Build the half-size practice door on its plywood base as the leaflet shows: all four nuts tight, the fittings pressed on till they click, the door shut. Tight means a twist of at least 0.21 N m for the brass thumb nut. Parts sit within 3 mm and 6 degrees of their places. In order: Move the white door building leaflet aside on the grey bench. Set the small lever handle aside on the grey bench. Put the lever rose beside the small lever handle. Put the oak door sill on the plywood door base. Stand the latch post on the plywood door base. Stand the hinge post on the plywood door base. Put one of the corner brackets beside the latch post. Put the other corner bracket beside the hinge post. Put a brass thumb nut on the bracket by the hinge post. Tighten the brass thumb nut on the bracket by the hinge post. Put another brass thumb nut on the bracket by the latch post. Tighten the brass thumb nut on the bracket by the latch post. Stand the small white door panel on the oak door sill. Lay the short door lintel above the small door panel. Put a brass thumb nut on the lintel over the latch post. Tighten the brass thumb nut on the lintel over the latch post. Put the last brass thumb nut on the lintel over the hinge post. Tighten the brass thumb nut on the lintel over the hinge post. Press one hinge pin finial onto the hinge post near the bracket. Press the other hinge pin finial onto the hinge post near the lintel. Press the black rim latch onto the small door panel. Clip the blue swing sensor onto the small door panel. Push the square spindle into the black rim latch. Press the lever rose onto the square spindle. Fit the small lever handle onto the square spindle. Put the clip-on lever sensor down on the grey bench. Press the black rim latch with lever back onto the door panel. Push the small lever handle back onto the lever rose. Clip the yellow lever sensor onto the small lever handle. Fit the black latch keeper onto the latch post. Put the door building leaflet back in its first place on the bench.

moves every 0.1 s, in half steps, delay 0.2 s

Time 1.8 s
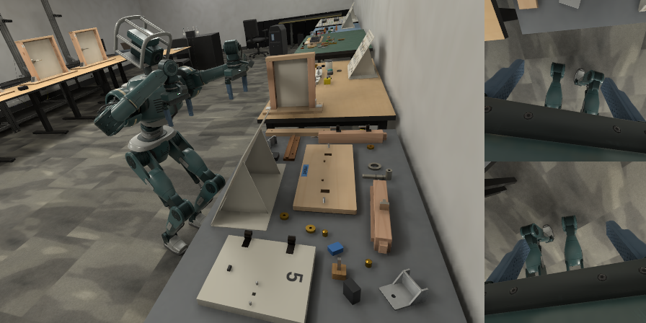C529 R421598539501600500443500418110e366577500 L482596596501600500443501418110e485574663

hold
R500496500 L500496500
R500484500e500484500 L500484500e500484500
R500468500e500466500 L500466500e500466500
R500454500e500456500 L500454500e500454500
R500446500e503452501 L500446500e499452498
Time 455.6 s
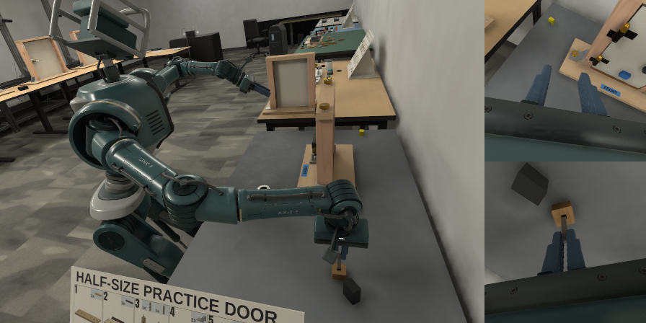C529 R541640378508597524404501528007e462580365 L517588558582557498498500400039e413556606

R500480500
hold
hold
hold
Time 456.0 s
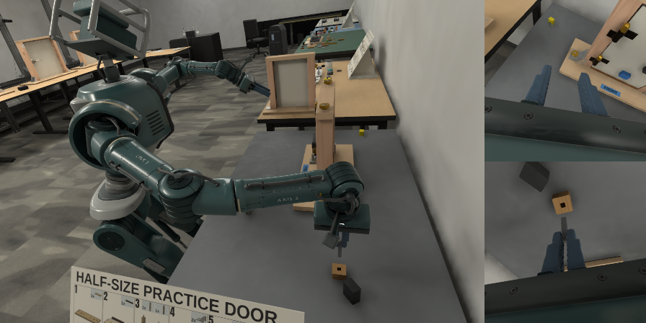C529 R541631378507597524404500528007e462576364 L517588558582557498498500400039e413557606

R498494517498494492500
R496486534494488485500
R492474555489480476500
R491466574486472471500
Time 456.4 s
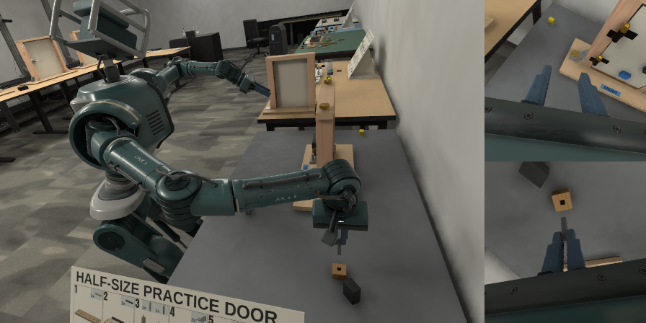C529 R541630380511597523403505525007e461576363 L517588558582557498498500400039e413557606

R488458589483466466500
R488454596479464462500
R487452599474464462500e501484497
R487452599471464464500
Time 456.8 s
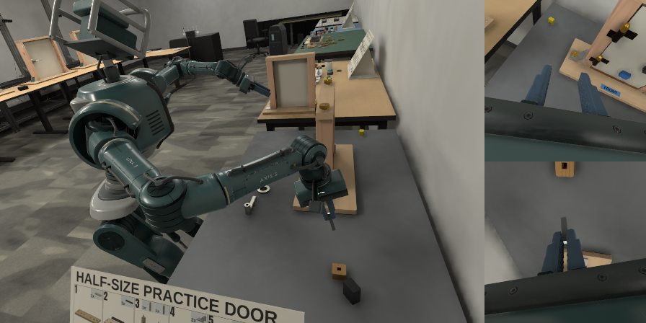C529 R538622397529595516404529502007e455574357 L517588558582557498498500400039e413557606

R487456604466466464500
R485462605464466465500
R485468605461468467500
R483476606458470466500e556498563
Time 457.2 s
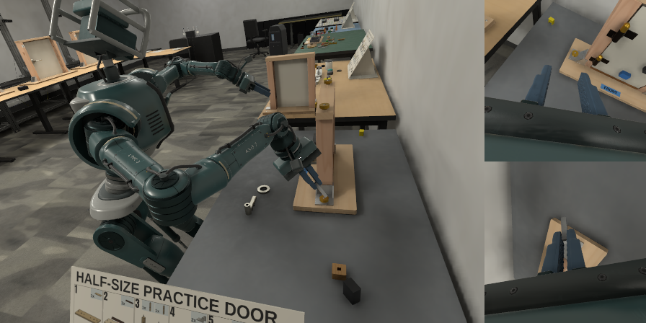C529 R535613418552586504419550469007e457572358 L517588558582557498498500400039e413557606

R484484607455472468500e563496579
R483490608453474469500e563496593
R483498608451476470500e561500608
R482504607450478473500e554500621
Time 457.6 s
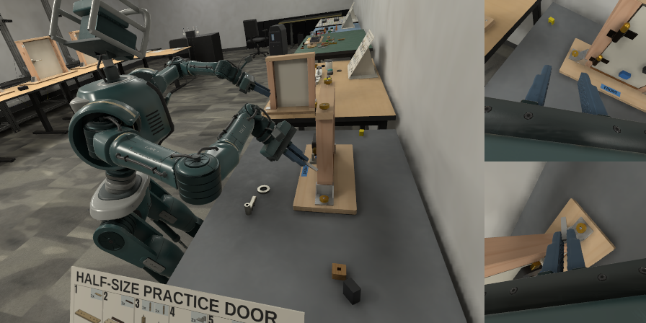C529 R532608441571570492442552437007e469572371 L517588558582557498498500400039e413557606

R482512607448482476500e546498630
R482514607446484477500
R482516607446486477500
R481516602450488480500e502506643
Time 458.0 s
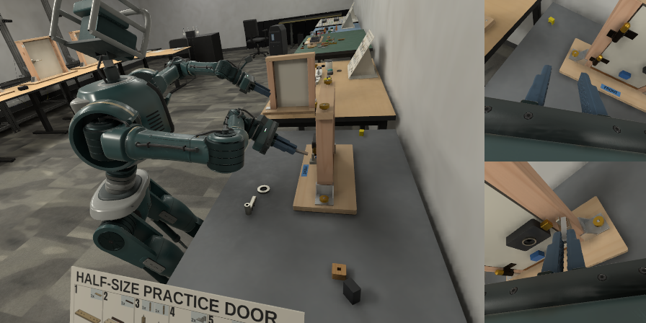C529 R528610465585549481462532413007e480572397 L517588558582557498498500400039e413557606

R496512578459492484500
R514506549469496490500
R526506518484498495500
R528502500
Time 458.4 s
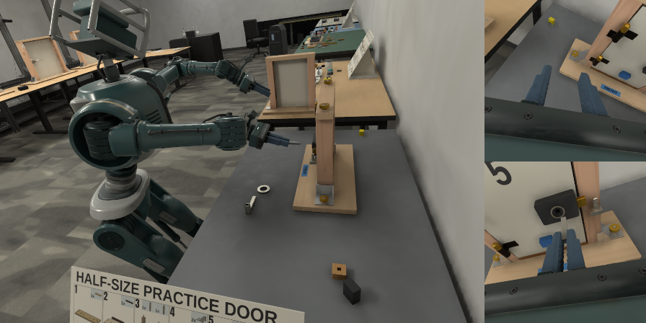C529 R526612483592529473471504404007e482573426 L517588558582557498498500400039e413556606

R519500496
R508498498
R502500499
hold
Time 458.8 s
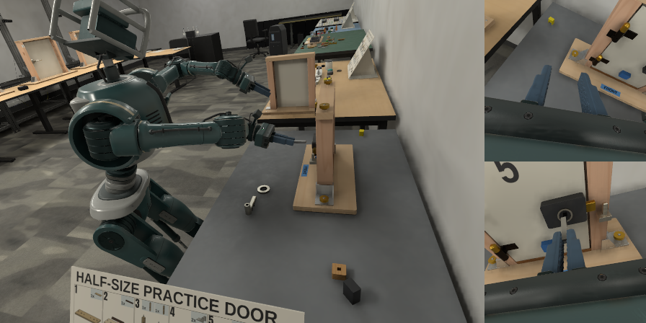C529 R531613484592526472471500404007e481573429 L517588558582557498498500400039e413556606

R500502500
R507508496
R514514492501498497500
R517512490
R515508494
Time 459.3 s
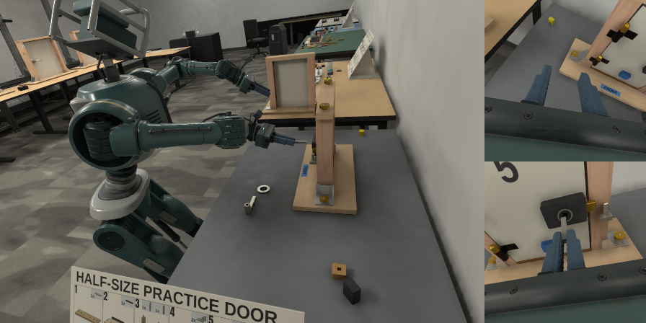C529 R531613484592526472471500404007e481573429 L517588558582557498498500400039e413556606

R510502497
hold
hold
hold
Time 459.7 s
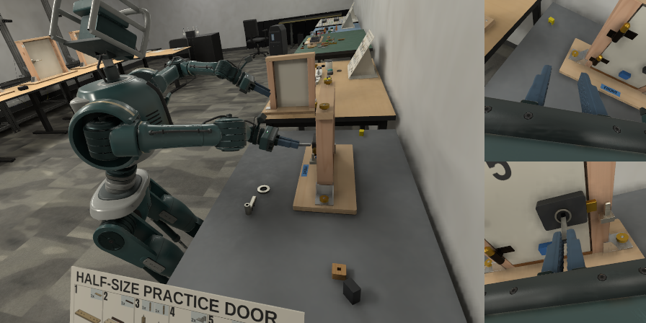C529 R534615483593525473472501404007e481574427 L517588558582557498498500400039e413556606

hold
hold
R499500503
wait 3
R505500497
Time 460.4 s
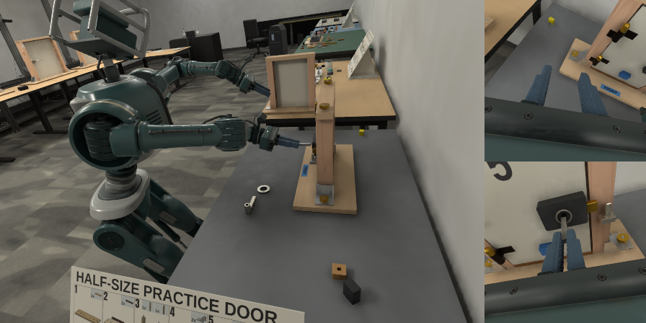C529 R535615483593525473472501404007e481574428 L517588558582557498498500400039e413556606

R509498495
R513498495
R513500495500502500500e501492502
R508500498
hold
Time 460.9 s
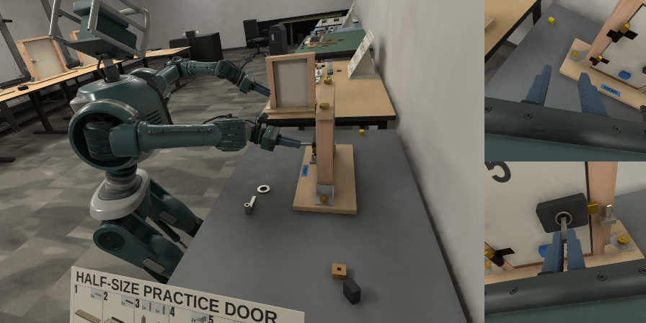C529 R536615482593525473472501404007e481574427 L517588558582557498498500400039e413556606

hold
R510500497
R519500494
R526500493
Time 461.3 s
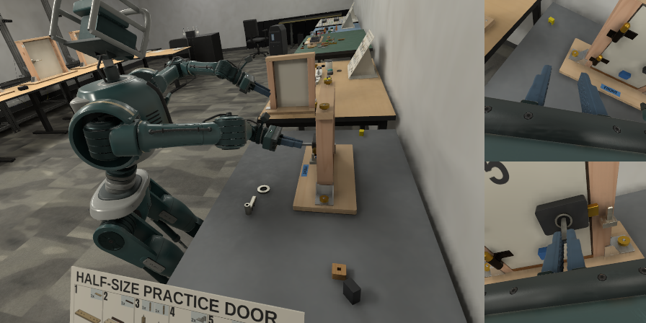C529 R537615482593525472471501404007e481573428 L517588558582557498498500400039e413557606

R526500493
R523500492
R521500493
R513500495
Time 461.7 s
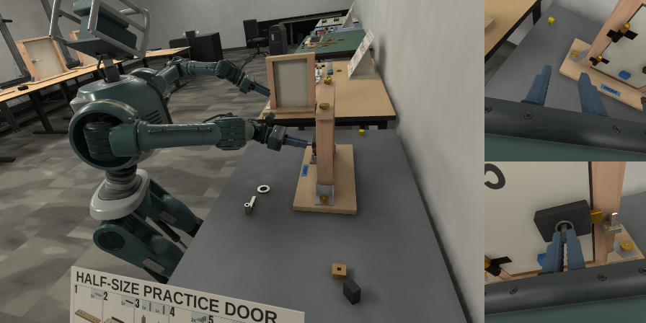C529 R542615481593525472471501404007e481573427 L517588558582557498498500400039e413557606

hold
hold
R506502499
R510502497
hold
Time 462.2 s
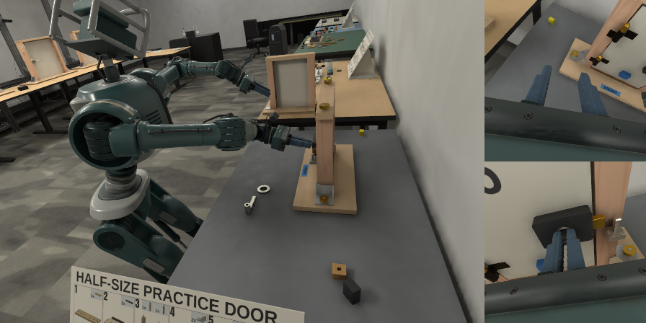C529 R545615480593525473472501404007e482573426 L517588558582557498498500400039e413557606

R510502497
hold
R510502497
R510502497501500502514
R510502497501500502512
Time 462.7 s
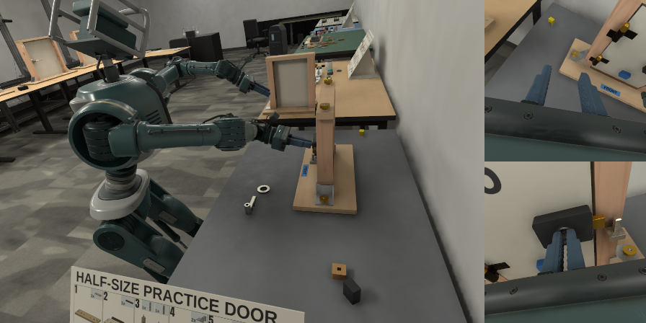C529 R545615480593525473471501404007e481573426 L516588558582557498498500400039e413557606

R510502497500500500500
hold
hold
hold
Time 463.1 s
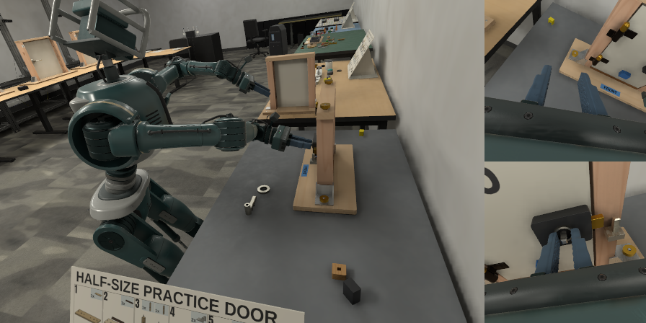C529 R545615479593525473471501404018e482573426 L516588558582557498498500400039e413557606

R493496504
R475492509
R451486516e501486506
R440484515502500503500
R448494502505502518500
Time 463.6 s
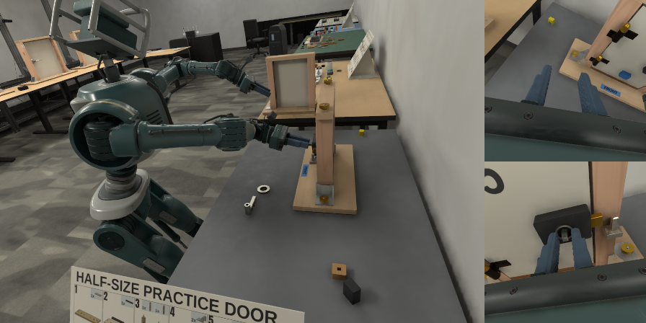C529 R542614480593526473471501404019e482573426 L517588558582557498498500400039e413557606

R462508482510504534500
R473522467516506549500
R476532461519508558500e503502439
R466540460524512560500e499510441
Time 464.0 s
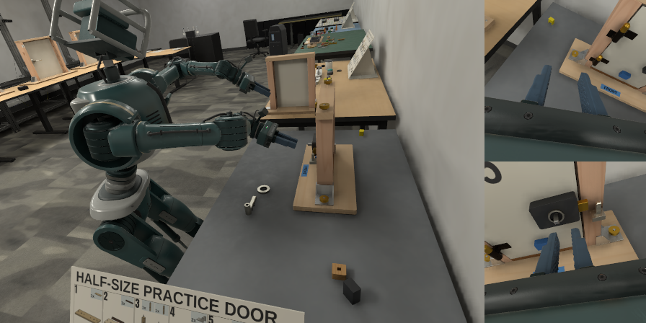C529 R531614479586543473470501405019e482571423 L517588558582557498498500400039e413557606

R452546463531518560534e495522441
R444548469537522557500
R440544479537526555540
R439540489538530552540
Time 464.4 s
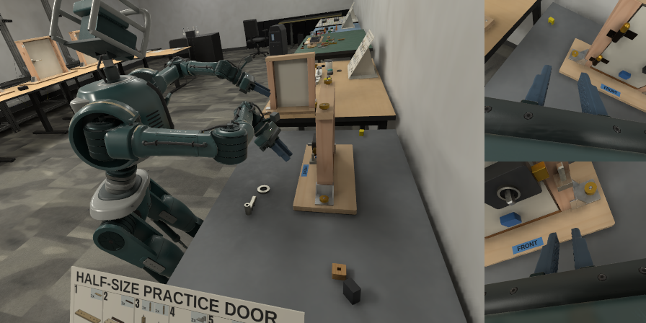C529 R523622471556580479459505409024e482574410 L517588558582557498498500400039e413557606

R439534497537532550535
R443530504539536545500
R450528512543540540500
R457528517542542538500
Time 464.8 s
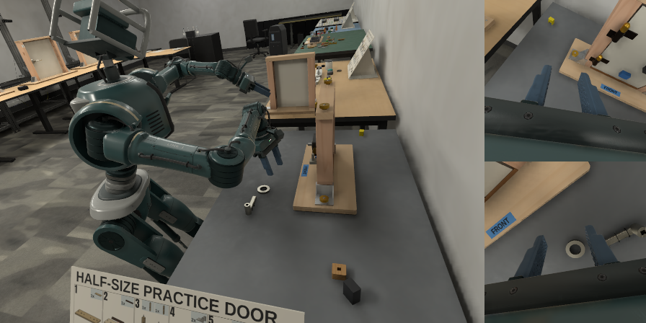C529 R510630469519598497437510423060e479583400 L517588558582557498498500400039e413557606

R465526520539544538500e471544468
R476528523539546533500e467544470
R484530525537546530500e464548472
R491526521533540525500e468542479
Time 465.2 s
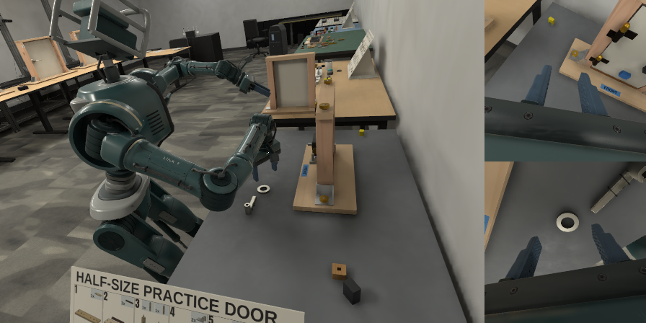C529 R501636473495596526413509451073e472594393 L517588558582557498498500400039e413557606

R495520516523530521500
R499510510513516511500
hold
hold
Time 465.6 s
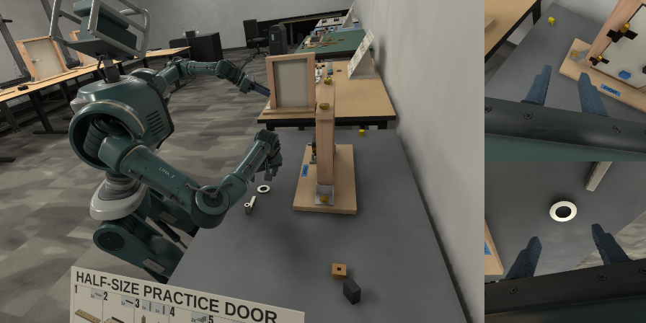C529 R499641477488587548403500476073e466602388 L517588558582557498498500400039e413557606

hold
R498514501
R496526505
R496538509
R497542511500498500500
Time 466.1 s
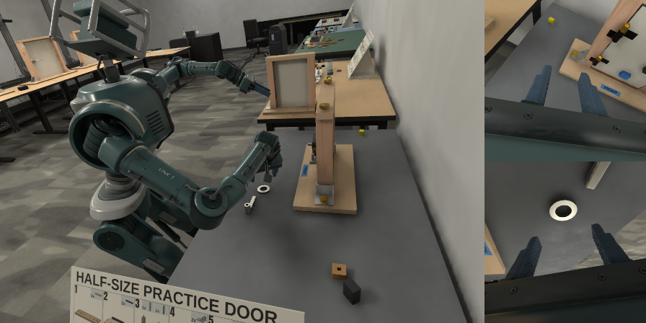C529 R500642478489587549403500477073e465603388 L517588558582557498498500400039e413557606

R497544511
R497542511
R496534509
R497526506
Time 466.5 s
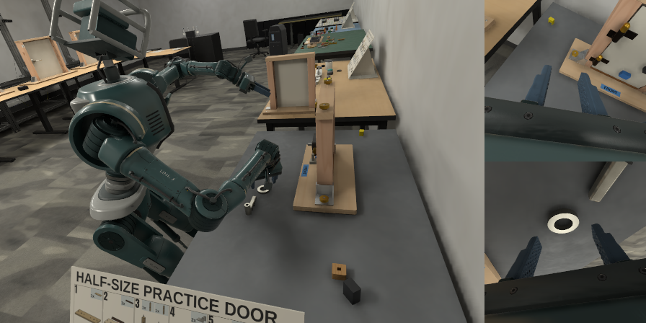C529 R499651480488587549403500476073e463607390 L517588558582557498498500400039e413557606

R499514503
hold
hold
R500500500500500500460
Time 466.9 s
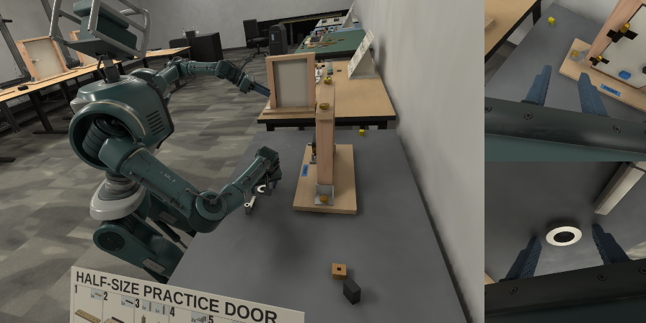C529 R498657481488587549403500476072e462609392 L517588558582557498498500400039e413557606

R500500500500500500460
R500500500500500500460
R500500500500500500460
R500500500500500500460
